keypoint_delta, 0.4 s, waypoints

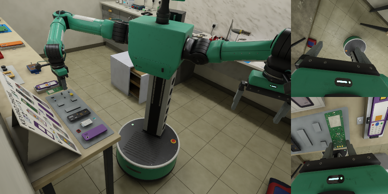R -424 593 877, 4 100 0, -69 2 73, 43. L 367 330 422, 0 100 0, -90 0 43, 110. Base. Camera 1521, 5 58 81, 100 -9 0

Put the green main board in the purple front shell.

R424501564499500505507501496 L500500500500500500500500500 B500500500
